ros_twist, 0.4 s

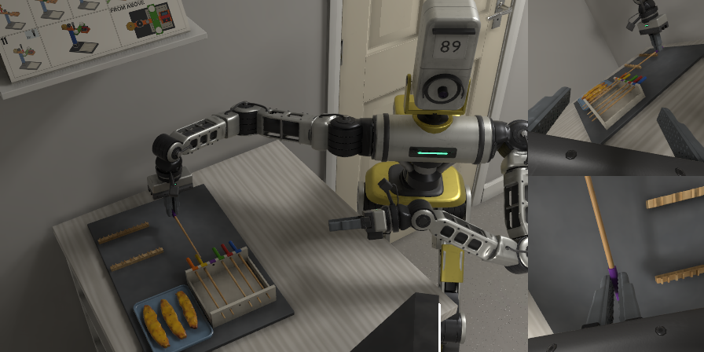R 181 -684 71, 3 -6 -100, 55 -83 7, 8. L 316 -245 166, 10 -99 -11, -77 -1 -64, 110. Base. Camera 1477 -255 1258, -77 -10 -63, -10 99 -4

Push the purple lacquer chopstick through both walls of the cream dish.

right_twist: {linear: {x: -0.008, y: 0.043, z: -0.019}, angular: {x: 0.10, y: 0.06, z: 0.01}}
right_gripper: {position: 0.000}
left_twist: {linear: {x: 0.000, y: 0.000, z: 0.000}, angular: {x: 0.00, y: 0.00, z: 0.00}}
left_gripper: {position: 0.110}
cmd_vel: {linear: {x: 0.000, y: 0.000}, angular: {z: 0.000}}
